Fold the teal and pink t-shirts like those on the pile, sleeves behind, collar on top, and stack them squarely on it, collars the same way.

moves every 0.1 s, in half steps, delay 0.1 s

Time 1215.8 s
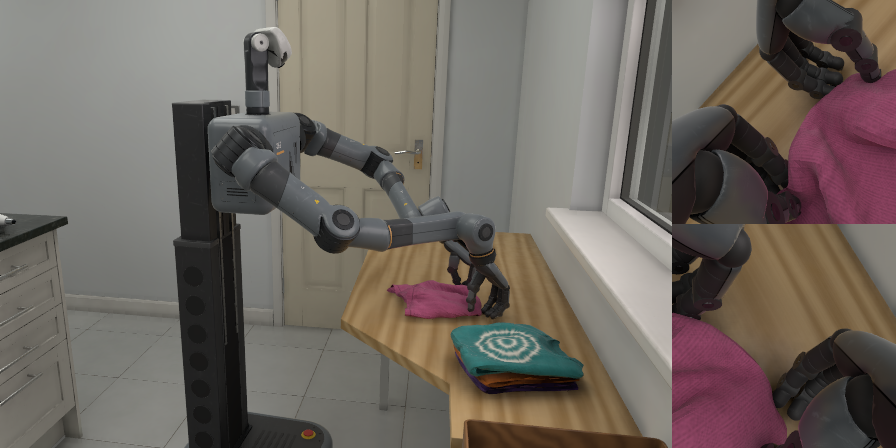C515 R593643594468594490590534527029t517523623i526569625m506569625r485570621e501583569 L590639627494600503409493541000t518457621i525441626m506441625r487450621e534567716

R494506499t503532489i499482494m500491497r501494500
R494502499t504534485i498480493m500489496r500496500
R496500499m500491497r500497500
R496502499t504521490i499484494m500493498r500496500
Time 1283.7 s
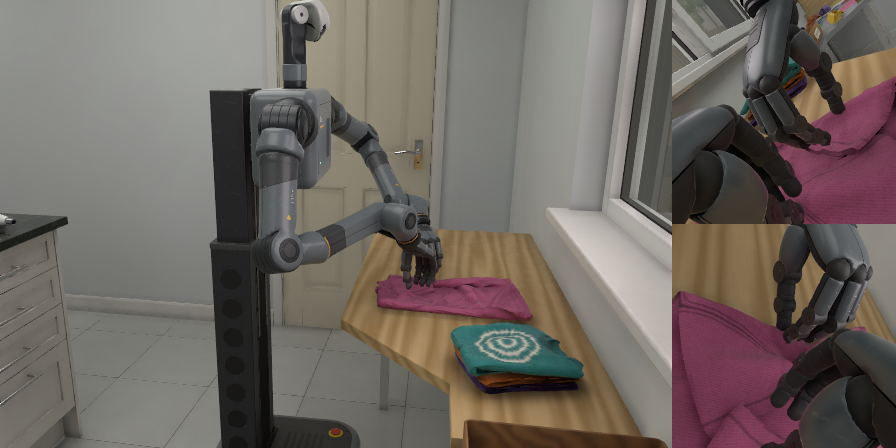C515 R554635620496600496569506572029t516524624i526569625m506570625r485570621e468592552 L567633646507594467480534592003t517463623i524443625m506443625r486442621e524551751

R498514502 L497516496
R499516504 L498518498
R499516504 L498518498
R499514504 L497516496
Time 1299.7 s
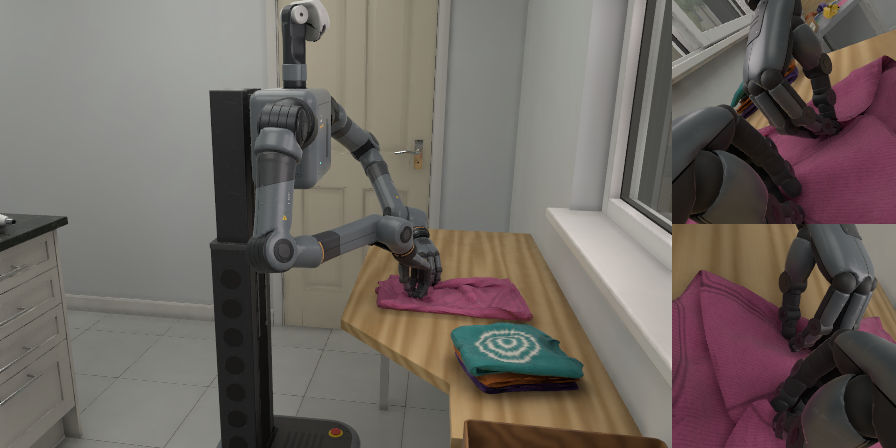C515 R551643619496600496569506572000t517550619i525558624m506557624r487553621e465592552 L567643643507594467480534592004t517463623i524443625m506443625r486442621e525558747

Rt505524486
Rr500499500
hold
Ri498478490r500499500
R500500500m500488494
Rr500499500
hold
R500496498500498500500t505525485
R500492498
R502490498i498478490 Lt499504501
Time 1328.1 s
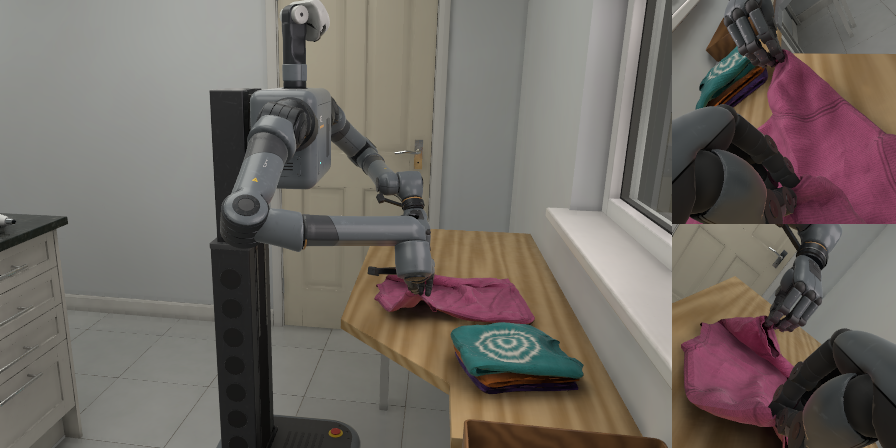C515 R548623572511592539526460588000t516553618i524557625m506556625r487550621e455566525 L556621638500600498482502598000t517451619i525439625m506445624r487448621e523563745

L505474519498506500500
L505476519500506500500
L503478518500504500500
L502484514498504500500
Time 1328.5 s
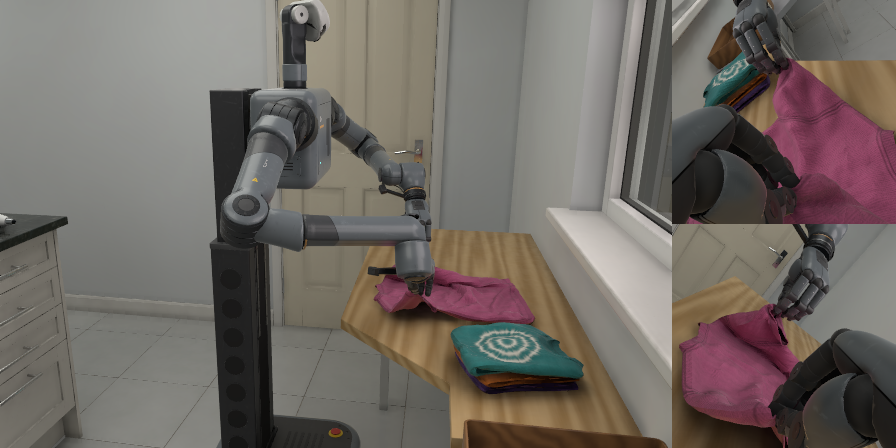C515 R548623572511592539526460588000t516553618i524557625m506556625r487550621e455566525 L557615642500600497486503599000t517451619i525439625m506445624r487448621e524556749

L502488512
L501492506
hold
hold
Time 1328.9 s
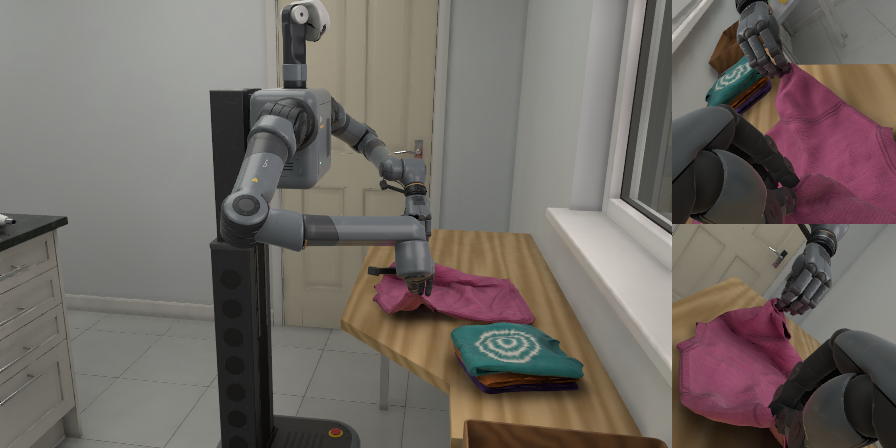C515 R548623572511592539526460588000t516553618i524557625m506556625r487550621e455566525 L557613644500600496488504599000t517451619i525439625m506445624r487448621e523552752

hold
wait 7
L501498494504500499500
L500494488510500500500
L499494484512498500500
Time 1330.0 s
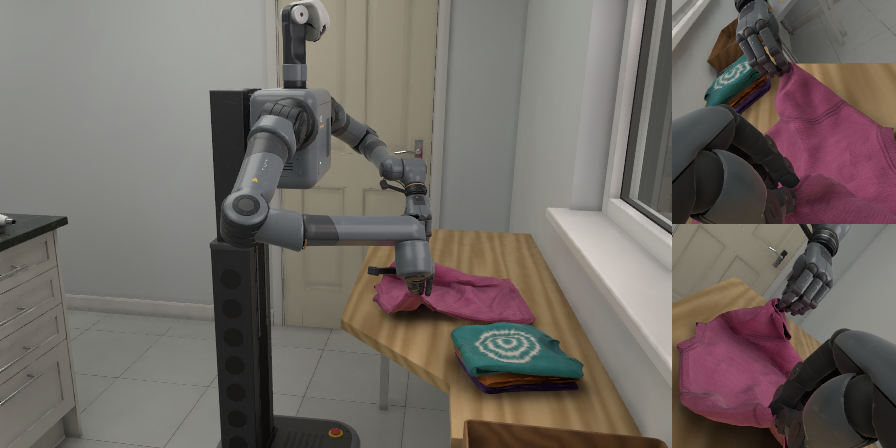C515 R548623572511592539526460588000t516553618i524557625m506556625r487550621e455566525 L558613643500600498487502599000t517451619i525439625m506445624r487448621e524552751

L499496482512498500500
L499496480513498502500
L498496478513498502500
L498498476514500502500
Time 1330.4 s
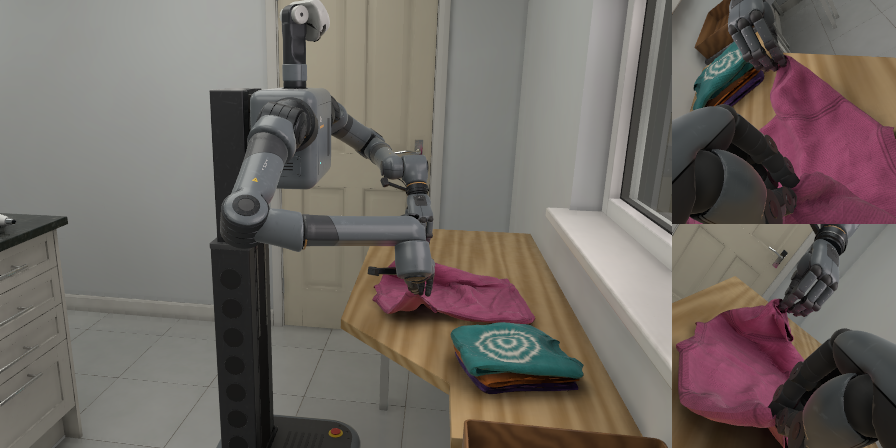C515 R548623572511592539526460588000t516553618i524557625m506556625r487550621e455566525 L558612639499600508486492599000t517451619i525439625m506445624r487448621e529556746

L498500476514498502500
L498502474514498502500
L498504474514498502500
L497508472514496502500
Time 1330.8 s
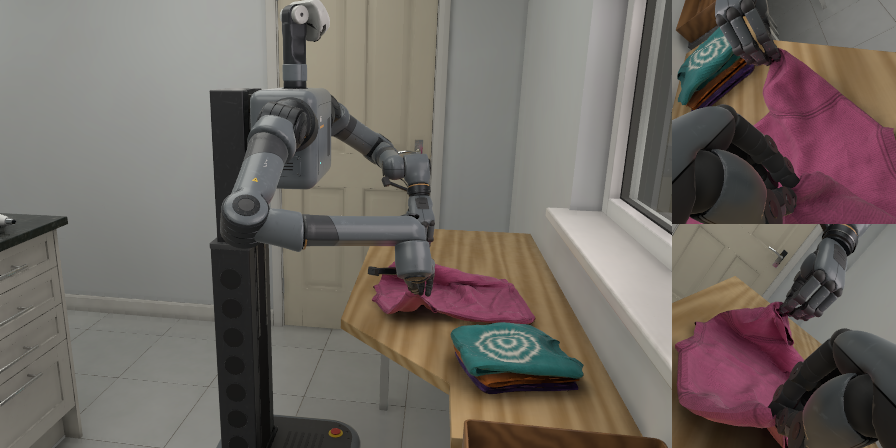C515 R548623572511592539526460588000t516553618i524557625m506556625r487550621e455566525 L557612634497598519485481597000t517451619i525439625m506445624r487448621e536559737

L497514472514496502500
L497520470514498502500m500510495
L497526470513496502500i498526488
L497530470513496502500
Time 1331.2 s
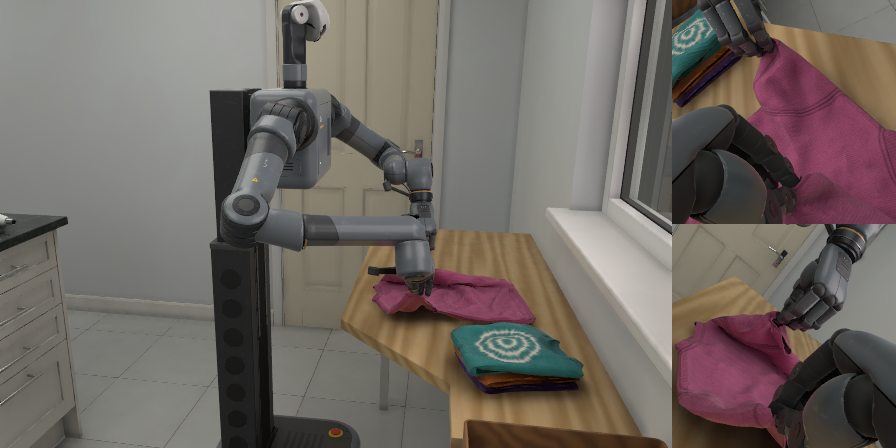C515 R548623572511592539526460588000t516553618i524557625m506556625r487550621e455566525 L557616628495596529482470594000t517451619i525439625m506445624r487448621e542562727

L497532472513496502500
L498532474511496502500
L498530476510496500500
L498530478508496501500
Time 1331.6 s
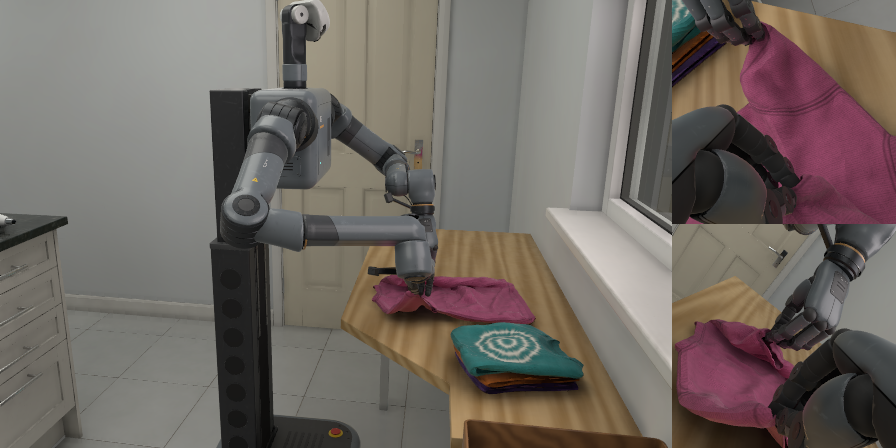C515 R548623572511592539526460588000t516553618i524557625m506556625r487550621e455566525 L556623622492592537480462590000t517451619i525439625m506446624r487448621e545566716

L499530480509496503500
L499530482509496503500
L499530484506496501500
L498530486506496501500
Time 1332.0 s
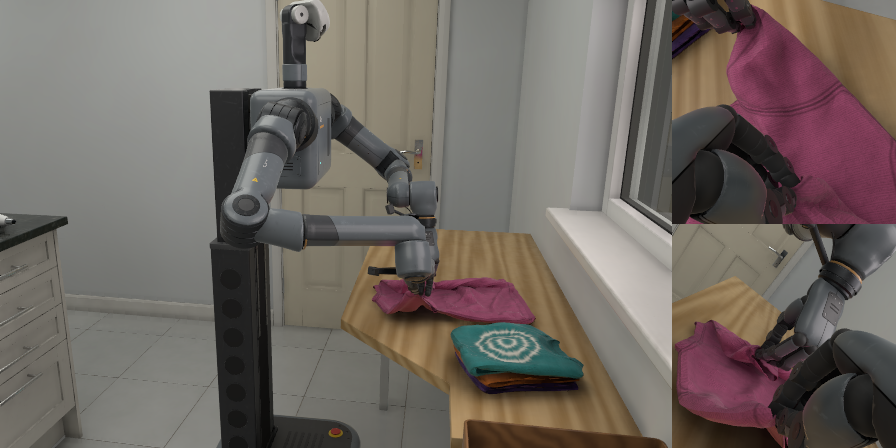C515 R548623572511592539526460588000t516553618i524557625m506556625r487550621e455566525 L556629618489589543478455587000t517451619i525439625m506446624r487448621e546568708

L498528488506496501500
L500526488
L500524490504498499500
L499524492504496501500
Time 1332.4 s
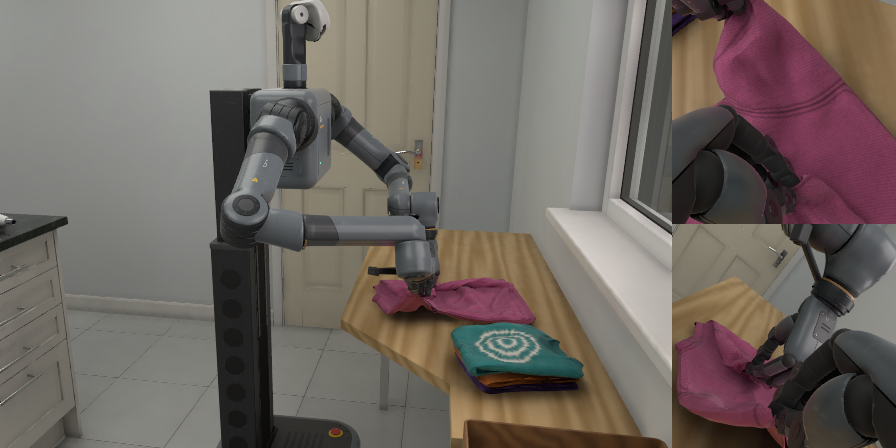C515 R548623572511592539526460588000t516553618i524557625m506556625r487550621e455566525 L556635616487588547476452584000t517450619i525439625m506446623r487448621e545570703

L499520492
L499512496
L500504498500500500500
L500500500
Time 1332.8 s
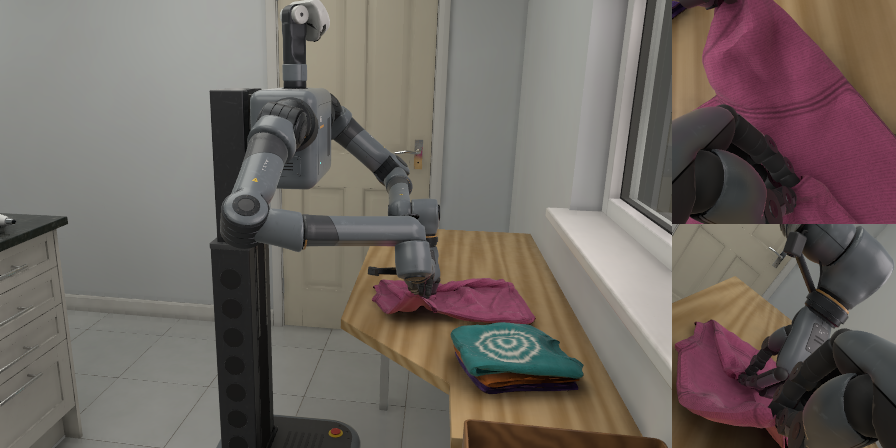C515 R548624572511592539526460588000t516553618i524557625m506556625r487550621e455566525 L556639615486587548475450583000t517450619i525439625m506446623r487448621e545572700

hold
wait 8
L500494498
L499490496498500498500
L499490494496498499500
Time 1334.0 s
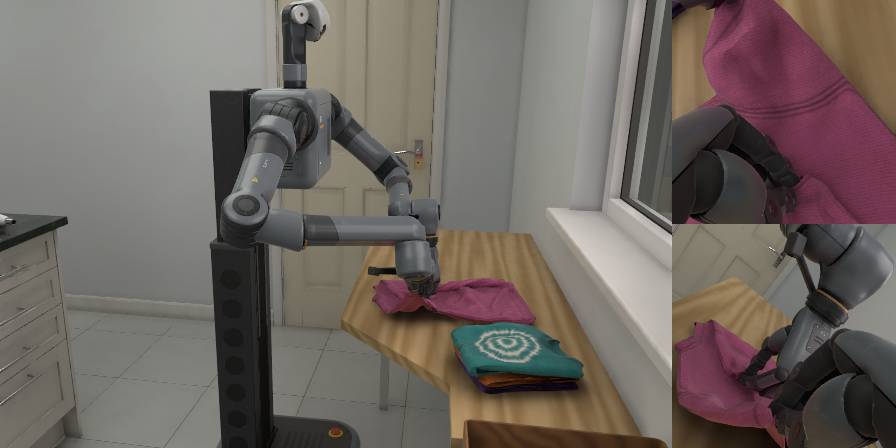C515 R548623572511592539526460588000t516553618i524557625m506556625r487550621e455566525 L556638614486587548475450583000t517450619i525439625m506446623r487448621e545572699

L499492492496498499500
L498496490496500499500
L498500488496500499500
L498504488
